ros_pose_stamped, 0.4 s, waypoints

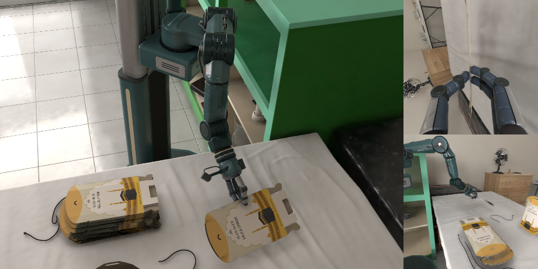R 498 -379 114, 69 -46 -56, -47 31 -83, 0, tips 0 -8 122, 10 5 122, -10 5 122. Camera 782 -1180 1156, -34 64 -68, 87 49 3
pose: {position: {x: 0.4980, y: -0.3786, z: 0.1139}, orientation: {x: -0.418, y: 0.778, z: -0.413, w: 0.221}}
gripper: {position: 0.0000}
thumb: {thumb_x: 0.0000, thumb_y: -0.0076, thumb_z: 0.1216}
index: {index_x: 0.0097, index_y: 0.0053, index_z: 0.1221}
middle: {middle_x: -0.0097, middle_y: 0.0049, middle_z: 0.1222}

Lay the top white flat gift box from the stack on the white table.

pose: {position: {x: 0.5131, y: -0.3736, z: 0.0778}, orientation: {x: -0.422, y: 0.777, z: -0.412, w: 0.222}}
thumb: {thumb_x: 0.0000, thumb_y: 0.0003, thumb_z: 0.1177}
index: {index_x: 0.0097, index_y: -0.0002, index_z: 0.1200}
middle: {middle_x: -0.0097, middle_y: -0.0018, middle_z: 0.1191}
